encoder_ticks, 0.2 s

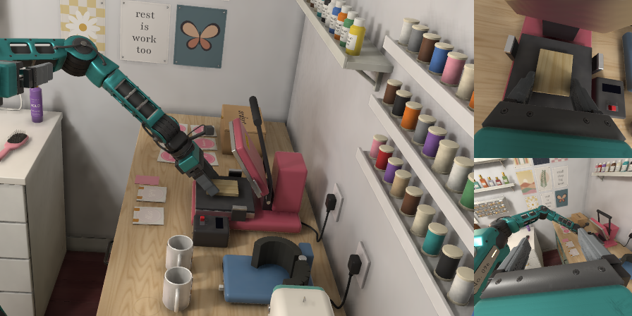R joints 60 29 -9 124 -73 78 -5, 335 -58 530, 5 98 -20, 100 -4 6, 94. L joints 87 45 -123 65 -117 23 56, 660 398 86, 67 8 -74, 12 -99 0, 70. Torso joints 161. Camera 727 -907 869, -1 88 -47, 99 7 11
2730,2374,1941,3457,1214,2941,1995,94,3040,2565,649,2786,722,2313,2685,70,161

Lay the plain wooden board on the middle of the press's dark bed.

2730,2374,1941,3457,1214,2941,1995,94,3035,2567,652,2790,708,2314,2697,61,161
